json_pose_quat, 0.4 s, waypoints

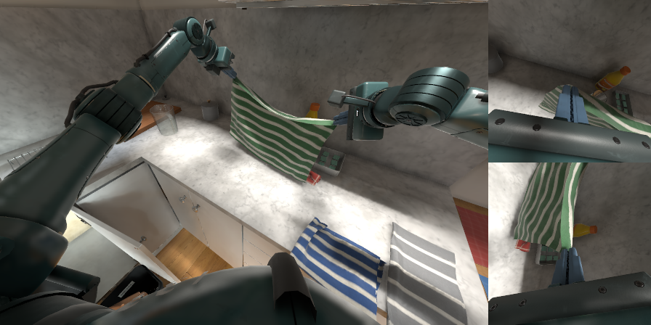R 555 -149 1224, 80 16 -58, 57 11 81, 1. L 764 200 1268, 70 -36 -62, -38 -92 10, 2. Base. Head 12 42. Camera 111 17 1431, 73 15 -67, 21 -98 0
{"right": {"position": [0.555, -0.149, 1.224], "rotation": [0.288, 0.564, 0.688, 0.354], "gripper": 0.001}, "left": {"position": [0.764, 0.200, 1.268], "rotation": [0.129, 0.886, -0.153, 0.419], "gripper": 0.002}, "base": [0.000, 0.000, 0.000], "head": [0.209, 0.733]}

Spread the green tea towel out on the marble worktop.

{"right": {"position": [0.521, -0.134, 1.197], "rotation": [0.283, 0.566, 0.692, 0.348], "gripper": 0.000}, "left": {"position": [0.740, 0.207, 1.253], "rotation": [0.148, 0.890, -0.147, 0.406], "gripper": 0.000}, "head": [0.211, 0.733]}
